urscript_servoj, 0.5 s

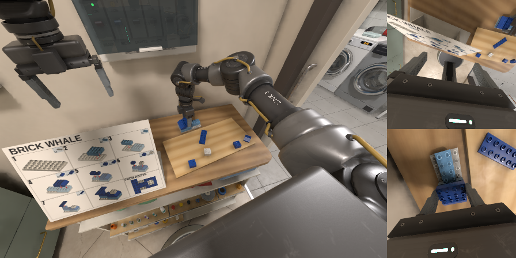R joints 93 15 -115 58 -71 16 45, 648 -225 50, 0 0 -100, -100 1 0, 62. L joints 156 -1 -146 96 -27 61 -173, 497 101 402, 0 0 -100, 0 -100 0, 110. Torso joints 743. Head -24 48. Camera 123 -32 598, 61 -27 -74, -41 -91 0
servoj([1.6300, 0.2579, -2.0044, 1.0047, -1.2428, 0.2727, 0.7846]) # right
rq_move(110) # right
servoj([2.7159, -0.0092, -2.5558, 1.6693, -0.4693, 1.0597, -3.0109]) # left
rq_move(0) # left
set_torso([0.743])
set_head([-0.4187, 0.8335])

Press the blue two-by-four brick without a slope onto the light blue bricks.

servoj([1.6208, 0.2535, -2.0066, 0.9947, -1.2365, 0.2706, 0.7815]) # right
rq_move(136) # right
servoj([2.7152, -0.0097, -2.5561, 1.6683, -0.4692, 1.0601, -3.0112]) # left
